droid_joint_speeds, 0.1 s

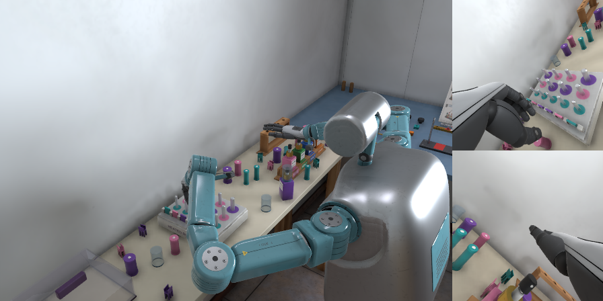R joints 90 79 -83 131 22 -54 76, 566 -317 925, 47 0 -88, 88 0 47, 29, tips 56 104 74, 27 143 97, 4 153 102. L joints 104 64 -69 114 81 -76 28, 536 257 997, 0 0 -100, -92 39 0, 22, tips 16 -28 125, 24 -65 126, 6 -65 125. Torso joints 190. Base. Camera -177 997 1784, 53 -68 -50, -79 -61 -2

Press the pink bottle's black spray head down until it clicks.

[-0.22, -0.13, -0.06, -0.01, -0.37, -0.05, 0.24, 0.70, 0.000, 0.000, 0.000, 0.000, 0.000, 0.000, 0.000, 0.000, 0.000, 0.00, 0.00, 0.00, 0.00, 0.00, 0.00, 0.00, 0.77, 0.000, 0.000, 0.000, 0.000, 0.000, 0.000, 0.000, 0.000, 0.000, 0.000, 0.000, 0.000, 0.00]
